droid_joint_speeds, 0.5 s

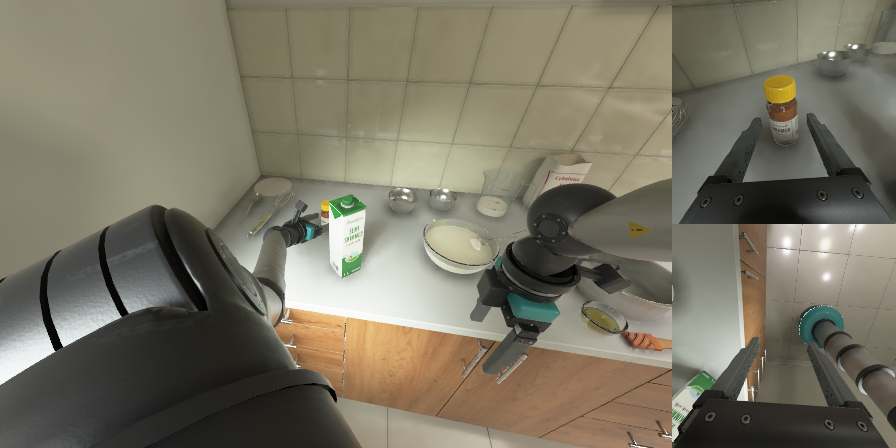R joints 118 -8 -127 91 -56 54 123, 354 99 1087, 0 0 -100, -72 -69 0, 70. L joints 13 28 56 47 79 -38 94, 415 643 947, 88 36 -32, 38 -93 0, 66. Torso joints 400. Camera 60 71 1462, 45 64 -62, 82 -57 0

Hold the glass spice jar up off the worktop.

[0.00, 0.00, 0.00, 0.00, 0.00, 0.00, 0.00, 0.12, 0.42, 0.26, 0.07, -0.82, 0.20, 0.02, -0.67, 0.18, 0.000]
